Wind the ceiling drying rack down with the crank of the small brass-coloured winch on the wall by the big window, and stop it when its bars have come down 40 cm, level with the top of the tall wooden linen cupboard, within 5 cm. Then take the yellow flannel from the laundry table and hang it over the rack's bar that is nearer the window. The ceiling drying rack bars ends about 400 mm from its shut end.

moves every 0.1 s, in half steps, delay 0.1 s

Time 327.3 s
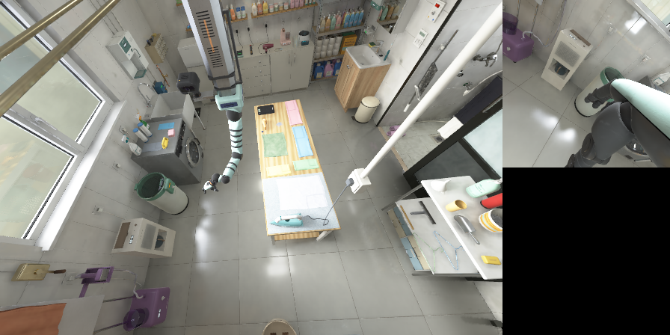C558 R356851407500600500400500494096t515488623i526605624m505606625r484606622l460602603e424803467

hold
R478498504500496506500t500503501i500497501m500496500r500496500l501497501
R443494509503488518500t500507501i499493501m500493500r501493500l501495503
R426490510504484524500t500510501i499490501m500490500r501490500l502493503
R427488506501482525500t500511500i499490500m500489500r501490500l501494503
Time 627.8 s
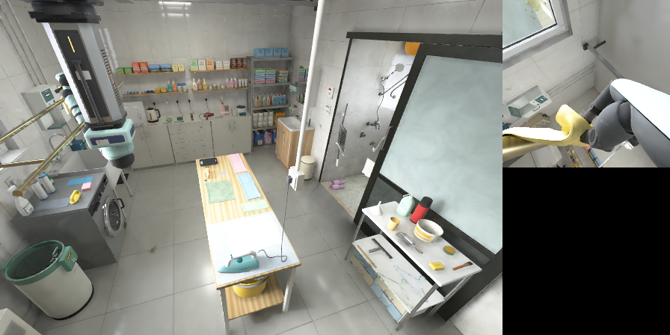C533 R188585639467565569438430536000t508537624i520548625m505545563r488543556l472540551e257634558

R530542516486506501500
R525546513487506502500
R521550511486506504500
R519546510488504505500
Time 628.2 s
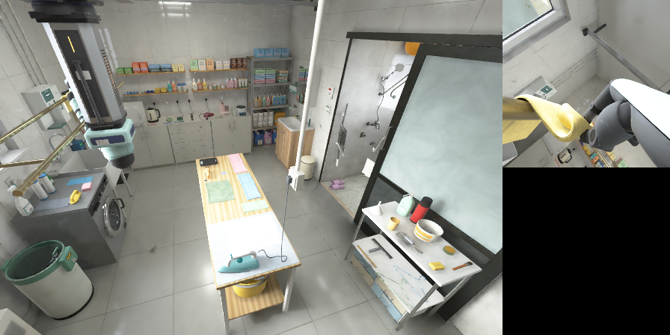C533 R193594641468570564441433544000t508537624i521549625m505545563r488543556l472540551e258641560

R512528507
R504508502498502499500
hold
hold
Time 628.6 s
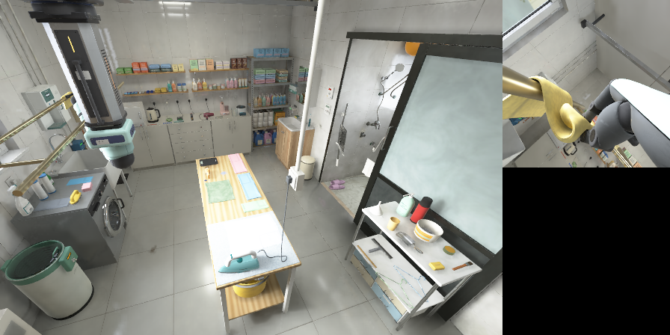C533 R195599642468572562443434548000t508537624i521549625m505545563r488543556l472540551e259644561

R500500500
hold
hold
hold
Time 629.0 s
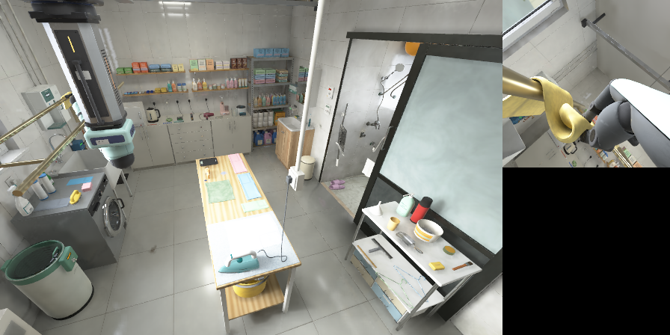C533 R195599642469572562443434548000t508537624i521549625m505545563r488543556l472540551e259644561

hold
hold
hold
hold
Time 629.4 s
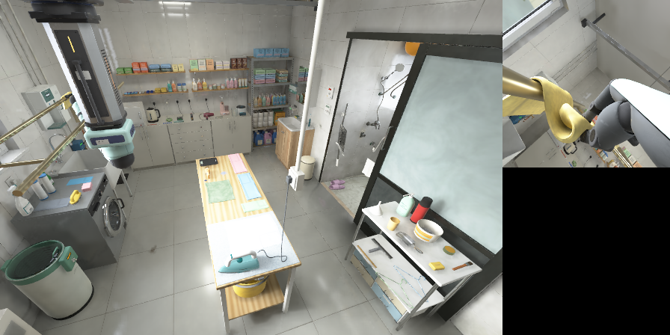C533 R195599642469572562443434548000t508537624i521549625m505545563r488543556l472540551e259644561

hold
hold
hold
hold
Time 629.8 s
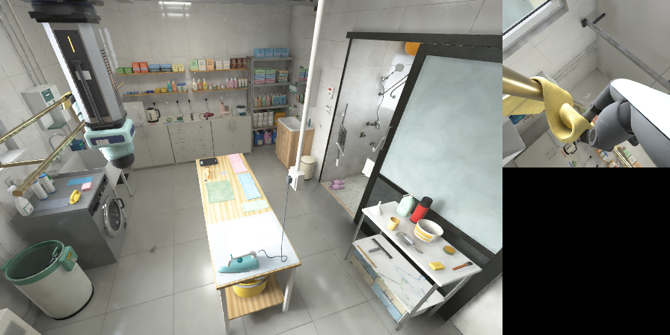C533 R195599642469572562443434548000t508537624i521549625m505545563r488543556l472540551e259644561

hold
hold
hold
hold
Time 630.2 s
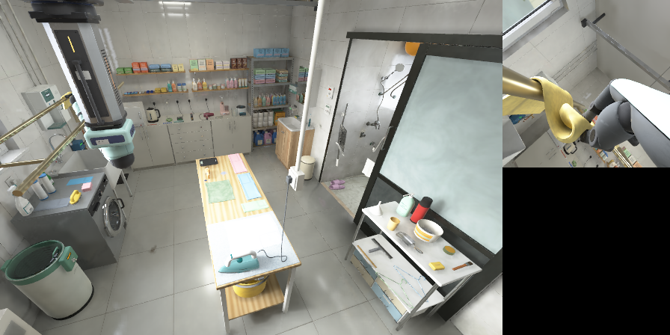C533 R195599642469572562443434548000t508537624i521549625m505545563r488543556l472540551e259644561

hold
hold
hold
R496486498495502513500
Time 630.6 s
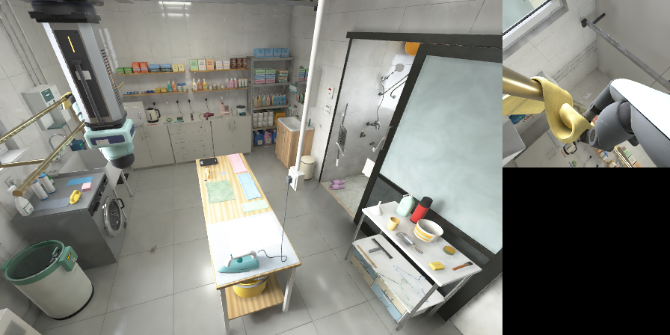C533 R195599642469572562443434548000t508537624i521549625m505545563r488543556l472540551e259644561

R492470493490504527500
R490464493488504530500
R489464492488504530500
R490466493488504530500
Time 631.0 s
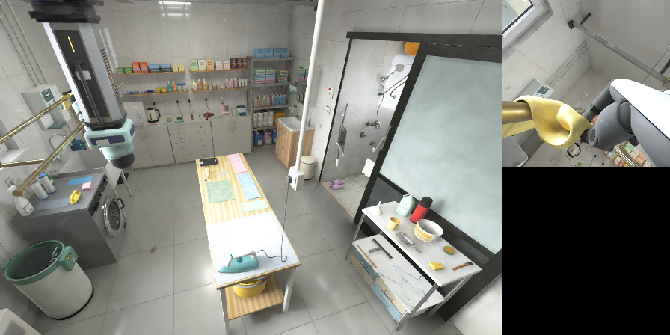C533 R193593641457570558457428555000t507538624i521549625m505545563r488543556l472540551e258642560

R492472493488504530500
R496484500490504531500
R501498503492502532500
R508514507494502533500
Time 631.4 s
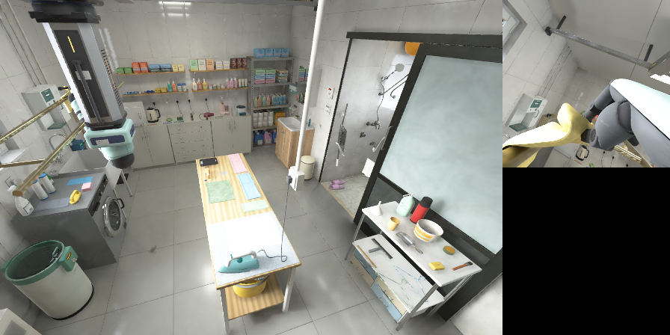C533 R191587640443562554476425562000t507539624i521549625m505545563r488543556l472540551e259644561

R510522507495502531500
R511524506495502531500t509518494i498479490
R514522503495500534500t509517495i498481491
R514524503495498534500
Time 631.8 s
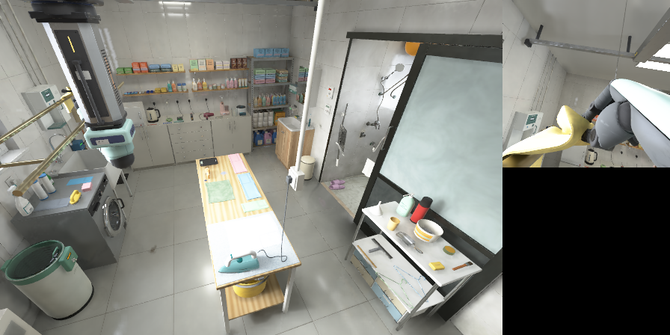C533 R193591641430549552496424565000t507539624i521549625m505545563r488543556l472540551e261658562

R513524505496498532500t510518494i499480490
R507520508501498532500t510517494i499481491
R503522511503496531500
R502524513503494531500t510518494i499480490
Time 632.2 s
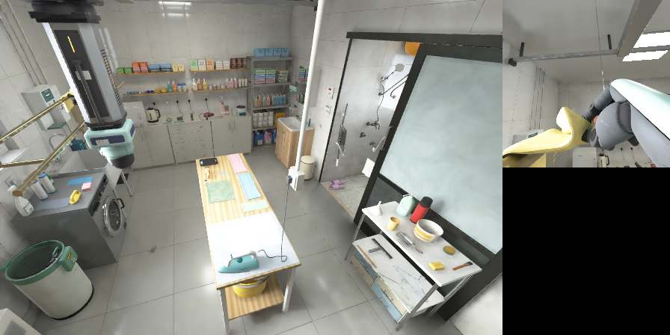C533 R195595643419530550514426566000t507539624i521549625m505545563r488543556l472540551e265670563

R501524510503492531500
R503524504505490532500
R503526499506488531500t510516495i499482491
R505528496504486530500t510519493i498478489
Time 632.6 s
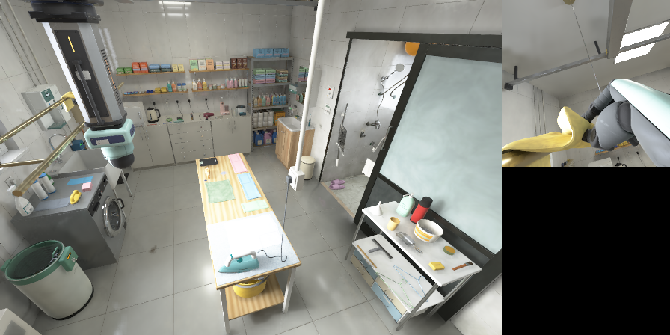C533 R195600644411508545527429565000t507540623i521549625m505545563r488543556l472540551e270680562

R505526491503484529500t510517494i498479490
R504516493502490517500t510515495i499481491
R501506498501496507500
R500500500
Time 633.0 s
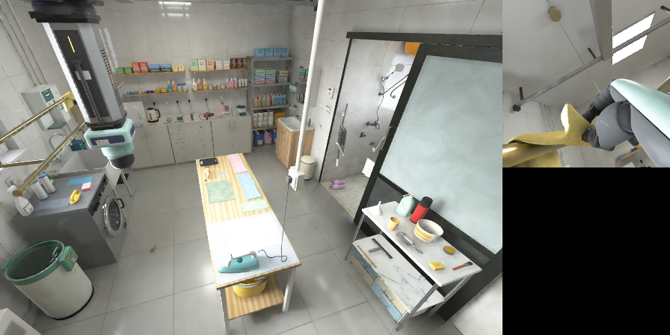C533 R196604642408493538532432566000t507540623i521548625m505545563r488543556l472540551e273686561

hold
hold
hold
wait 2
R492498502506494506500
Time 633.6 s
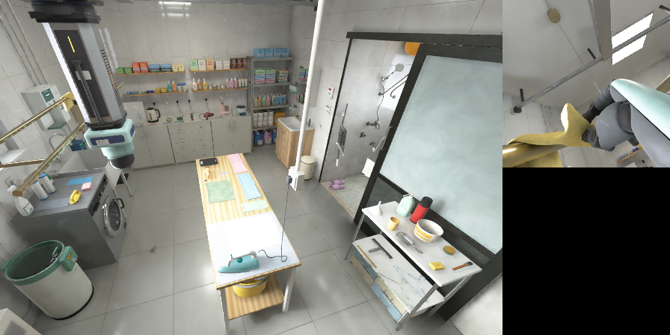C533 R195604642407491537532432566000t507540623i521548625m505545563r488543556l472540551e273686561

R486496504512488511500
R486500504509486516500t510517494i498480490
R486508501503488520500t510516495i499481491
R487514500499490522500
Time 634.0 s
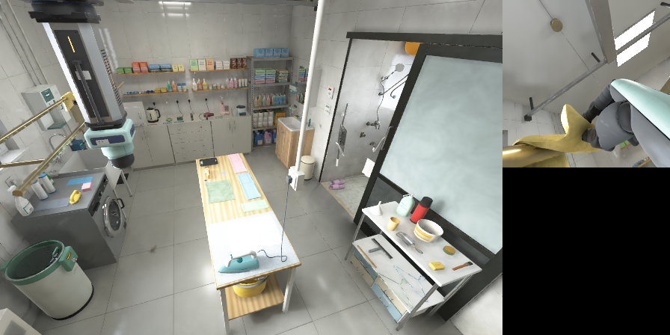C533 R192603643406480528534432565000t507540623i521549625m505545563r488543556l472540551e274685563

R488518501495492527500
R489520499492494527500
R489522499490494527500
R489520499490496527500
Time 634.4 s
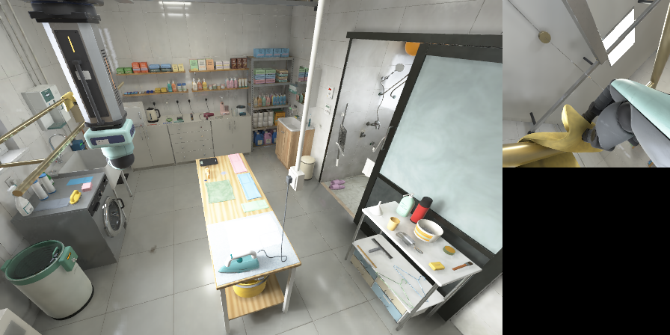C533 R190607642411462524543443570000t506540623i521549625m505545563r488543556l472540551e271686559

R489516499488496526500
R488512498487496527500
R489512499487496527500
R488516493488496526500t510517494i498480490
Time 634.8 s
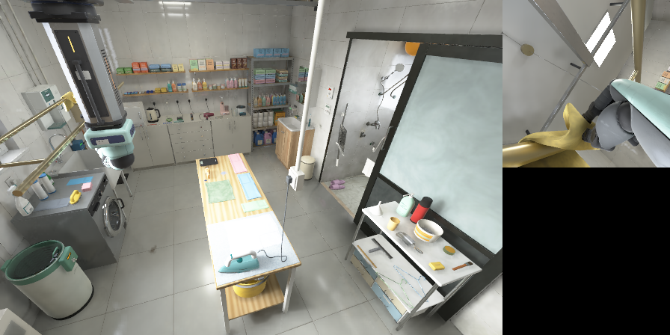C533 R188610642419447525550459576000t506540623i521549625m505545563r488543556l472540551e265684555

R490516493490498522500t510515495i499481491
R494508494493500512500
R497500496497500505500
R500500500
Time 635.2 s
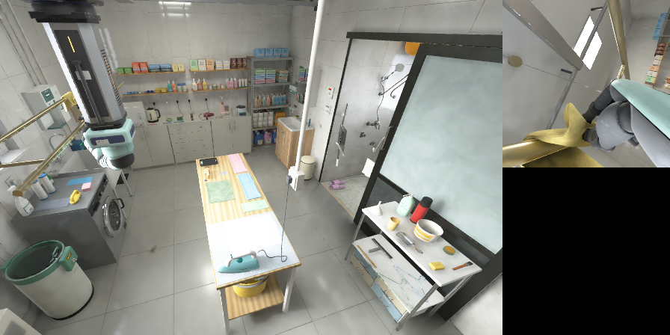C533 R187612641425440527554469578000t506541623i521548625m505545563r488543556l472540551e262682553

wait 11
Rt510514496i499482492
Rt509506498i499493496m500499503r500499502l500499502
Rt509491501i501510501m500499506r500497506l500499504
Rt509483501i502521501m500498508r500498506l501497506
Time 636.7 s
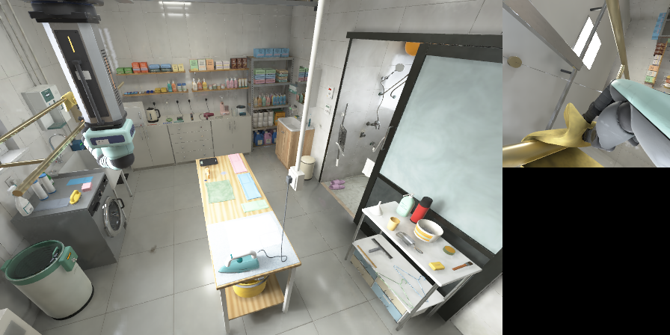C533 R187612641425440527554469578000t506540623i521549625m505545564r488542557l472540552e262682553

Rt509482501i502523500m500500506r500499506l500499505
Rm500500506r500500505l500499505
Rt501495501i501506500m500500504
Rt500499500i500500501
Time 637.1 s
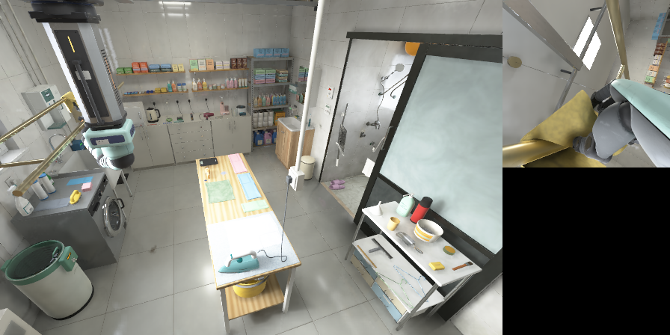C533 R187612641425440527554469578021t516522624i523572625m505544573r489540565l473538558e262682553

Rt499501500i500499500
Ri500499500
hold
hold
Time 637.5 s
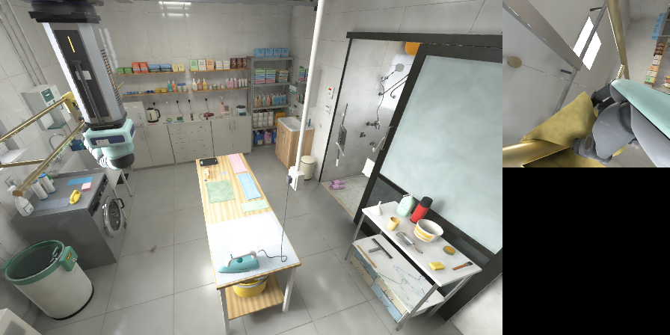C533 R187612641425440527554469578021t515522624i523571626m505544574r489540566l473538559e262682553

hold
hold
hold
hold
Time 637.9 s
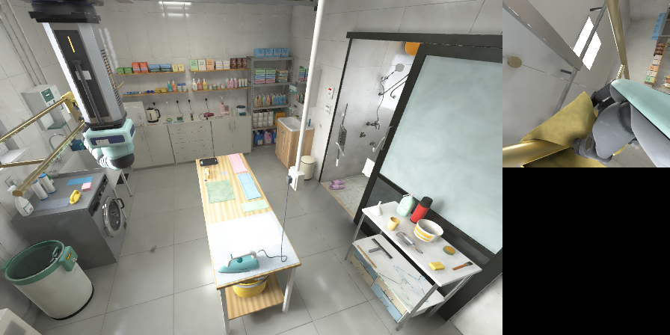C533 R187612641425440527554469578020t515522624i523571626m505544574r489540566l473538559e262682553

hold
hold
hold
hold
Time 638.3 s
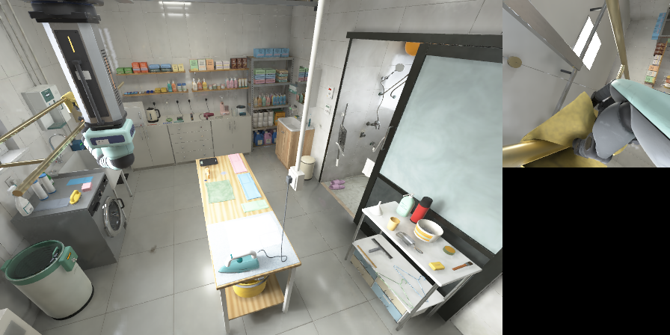C533 R187612641425440527554469578020t515522624i523571626m505544574r489540566l473538559e262682553

R502512501
R502524501
R504530502
R504526502
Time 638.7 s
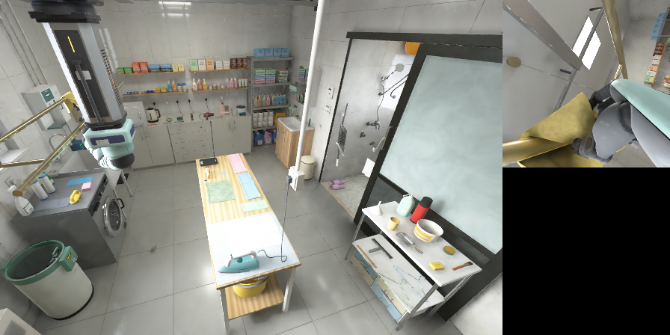C533 R187615641425440527554469579020t515522624i523571626m505544574r489540566l473538559e263684552

R504528502
R504528502
R505530503
R506532501
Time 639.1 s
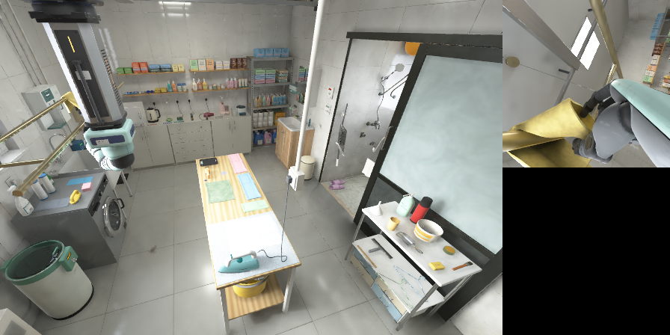C533 R188622641425440527554469578020t515522624i523571626m505544574r489540566l473538559e264687552

R508538502
R510540503
R512540504
R512542504
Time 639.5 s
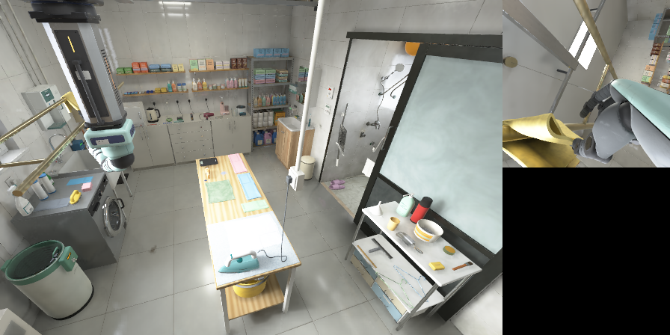C533 R190630642425440527554469578020t515522624i523571626m505544574r489540566l473538559e267692551

R513542505
R518544505
R529544509
R541546513
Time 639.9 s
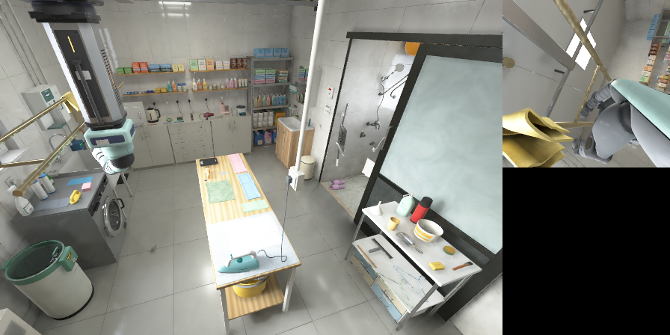C533 R194639643425440527554469579020t515522624i523571626m505544574r489540566l473538559e270697550

R547546514
R545542513
R529526509
hold
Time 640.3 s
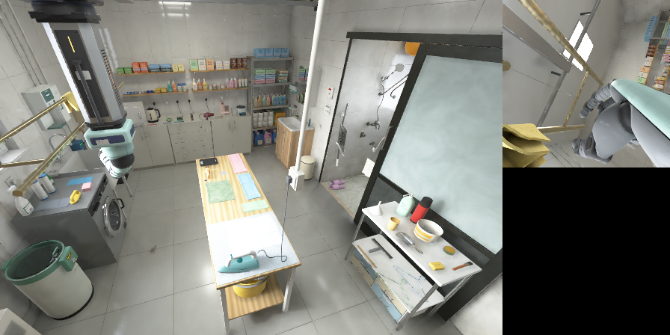C533 R204649646425440527554469578020t515522624i523571626m505544574r489540566l473538559e277704550

hold
hold
hold
hold
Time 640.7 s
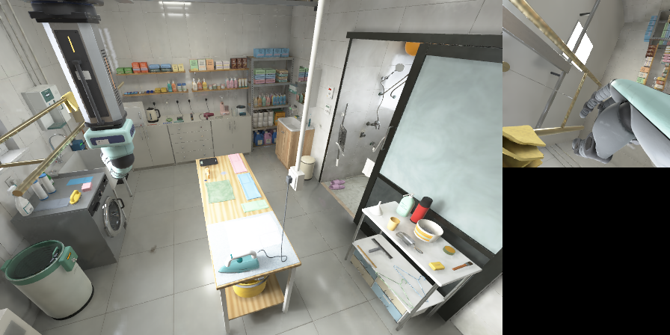C533 R204649646425440527554469578020t515522624i523571626m505544574r489540566l473538559e277704550

hold
hold
hold
hold
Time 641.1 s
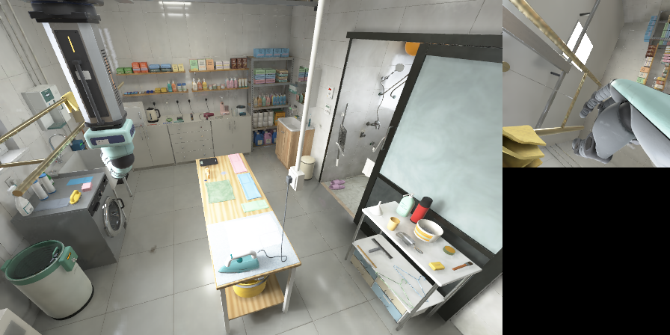C533 R204649646425440527554469578020t515522624i523571626m505544574r489540566l473538559e277704550

hold
hold
hold
hold
B500498500
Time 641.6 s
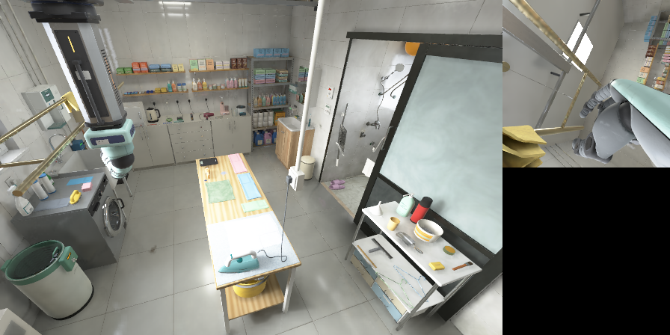C533 R204649646425440527554469578020t515522624i523571626m505544574r489540566l473538559e277704550

B500491500
B500482500
B500472500
B500462500
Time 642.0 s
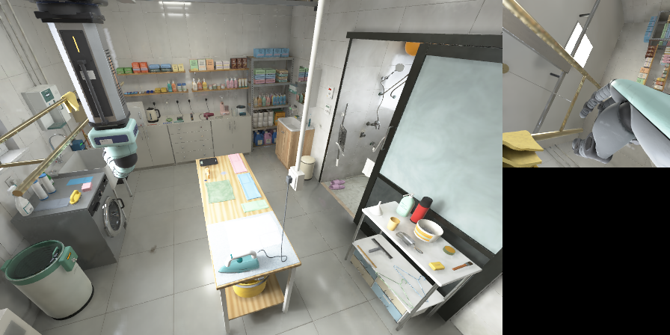C533 R211649648425440527554469578020t515522624i523571626m505544574r489540566l473538559e284703552

B500454499
B500447499
B500442500
B500438500
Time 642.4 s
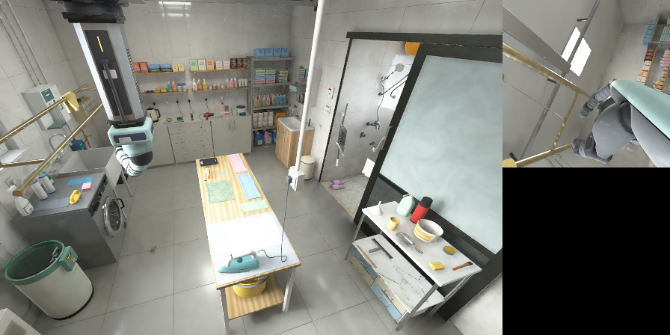C533 R233649655425440527554469578020t515522624i523571626m505544574r489540566l473538559e306703559

B499435499
B499434499
B500434499
B500436500
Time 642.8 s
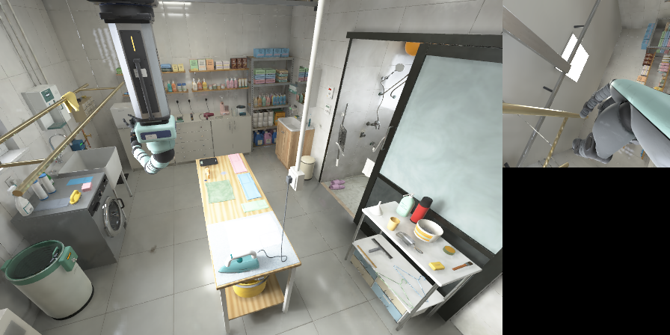C533 R262649663425440528554469578020t515522624i523571626m505544574r489540566l473538559e334704567

B500440500
B500445500
B500451499
B500459499
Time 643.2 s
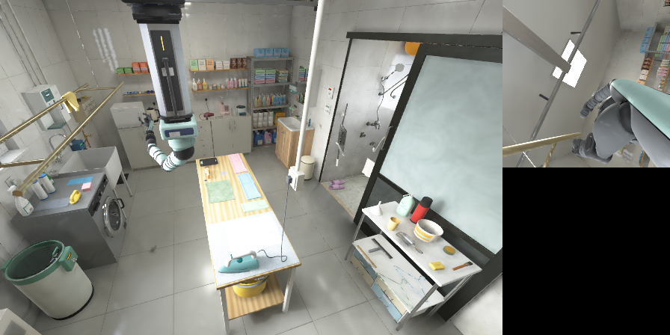C533 R286649670425440528554469578020t515522624i523571626m505544574r489540566l473538559e358704574

B500467500
B500476500
B500486500
hold
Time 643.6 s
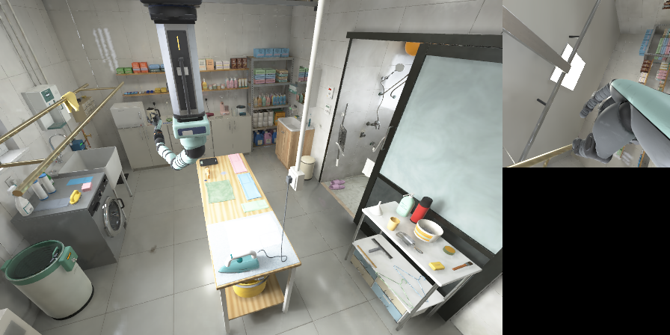C533 R297649673425440528554469578020t515522624i523571626m505544574r489540566l473538559e369704577

hold
hold
hold
hold
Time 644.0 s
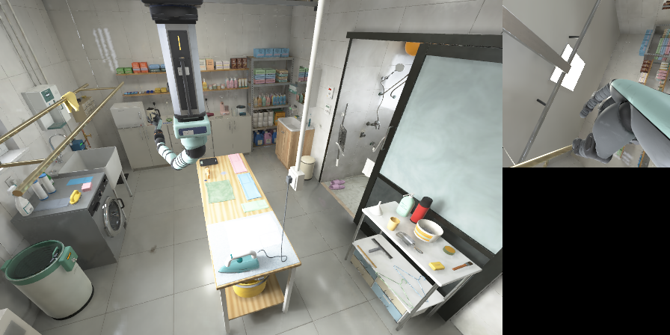C533 R297649673425440528554469578020t515522624i523571626m505544574r489540566l473538559e369704577

hold
hold
hold
hold
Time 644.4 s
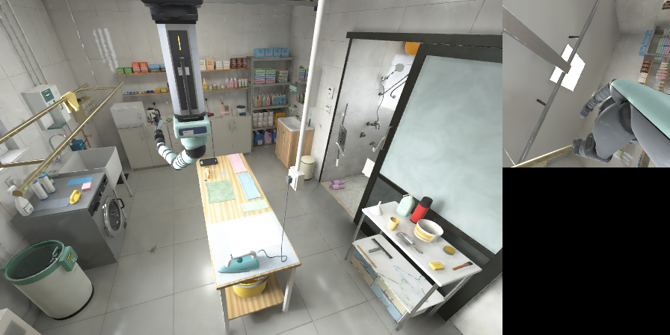C533 R297649673425440528554469578020t515522624i523571626m505544574r489540566l473538559e369704577

hold
hold
hold
hold
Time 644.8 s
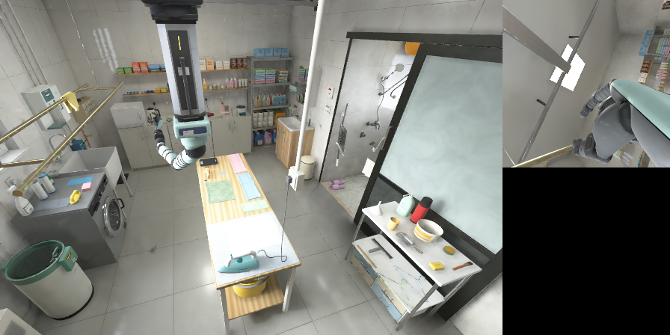C533 R297649673425440528554469578020t515522624i523571626m505544574r489540566l473538559e369704577

done
